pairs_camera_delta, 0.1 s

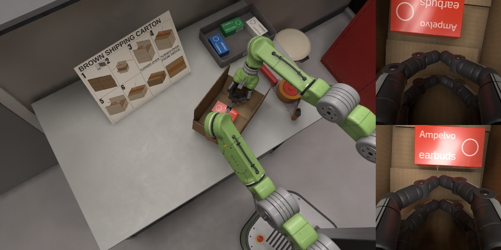R 199 -110 1236, -20 61 77, -88 -46 14, 0, tips 18 -6 145, 18 7 146, -18 7 146, -18 -6 146. L 130 10 1194, 14 4 99, 88 46 -14, 0, tips 18 8 145, 18 -5 145, -18 -7 144, -18 9 145. Base. Camera 2076, 2 -33 -94

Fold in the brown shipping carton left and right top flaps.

R: position x=+1 y=-6 z=-44 rotation rx=-7.0 ry=-4.8 rz=+1.3 grip=+1 thumb thumb_x=+0 thumb_y=+2 thumb_z=-1 index index_x=+0 index_y=-3 index_z=-1 middle middle_x=+0 middle_y=-4 middle_z=-2 ring ring_x=+0 ring_y=+3 ring_z=-1 | L: position x=+0 y=-19 z=-39 rotation rx=+5.1 ry=+3.3 rz=-1.0 thumb thumb_x=+0 thumb_y=-2 thumb_z=-1 index index_x=+0 index_y=+2 index_z=-1 middle middle_x=+0 middle_y=-1 middle_z=+0 ring ring_x=+0 ring_y=-1 ring_z=+0 | base forward=+0 left=+0 turn_left=+0.0
